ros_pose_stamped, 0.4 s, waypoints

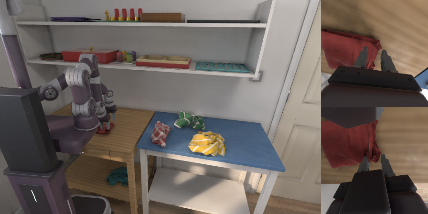R 314 -174 860, 26 0 -97, 0 -100 0, 38. L 425 -174 858, -3 1 -100, 3 -100 -1, 39. Base. Camera -749 -671 1537, 90 8 -42, 9 -100 1
right_pose: {position: {x: 0.3135, y: -0.1744, z: 0.8597}, orientation: {x: -0.992, y: 0.001, z: -0.129, w: 0.001}}
right_gripper: {position: 0.0380}
left_pose: {position: {x: 0.4249, y: -0.1741, z: 0.8582}, orientation: {x: -1.000, y: -0.014, z: 0.016, w: 0.005}}
left_gripper: {position: 0.0394}
base: {forward: 0.0000, left: 0.0000, turn_left: 0.000}

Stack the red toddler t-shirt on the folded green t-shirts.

right_pose: {position: {x: 0.3204, y: -0.1456, z: 0.8573}, orientation: {x: -0.996, y: 0.002, z: -0.094, w: 0.003}}
right_gripper: {position: 0.0577}
left_pose: {position: {x: 0.4244, y: -0.1472, z: 0.8527}, orientation: {x: -1.000, y: -0.002, z: 0.017, w: 0.004}}
left_gripper: {position: 0.0575}
base: {forward: 0.0000, left: 0.0002, turn_left: 0.000}
